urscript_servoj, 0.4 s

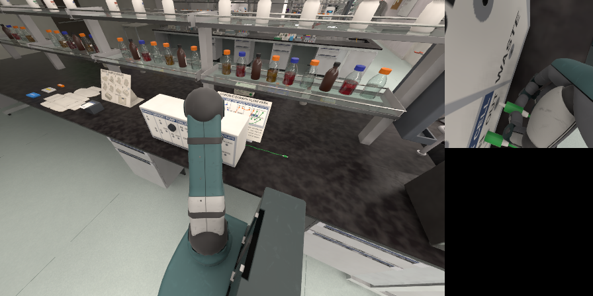R joints 65 29 128 0 140, 280 -440 886, 66 -49 -56, -61 8 -79, 1, tips 18 35 106, 19 57 108, 7 46 63. Torso joints 642. Base. Head -66 46. Camera -27 99 1595, 29 -64 -72, -91 -41 0
servoj([1.1277, 0.5113, 2.2354, 0.0020, 2.4403])
rq_move(251)
set_thumb([0.018, 0.035, 0.106])
set_index([0.019, 0.057, 0.108])
set_middle([0.007, 0.046, 0.063])
set_torso([0.642])
set_base([0.000, 0.000, 0.0000])
set_head([-1.1492, 0.7981])

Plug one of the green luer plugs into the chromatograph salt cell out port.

servoj([1.1284, 0.5089, 2.2377, -0.0003, 2.4383])
rq_move(255)
set_thumb([0.020, 0.043, 0.101])
set_index([0.020, 0.049, 0.104])
set_base([0.000, 0.000, -0.0001])
set_head([-1.1465, 0.7980])
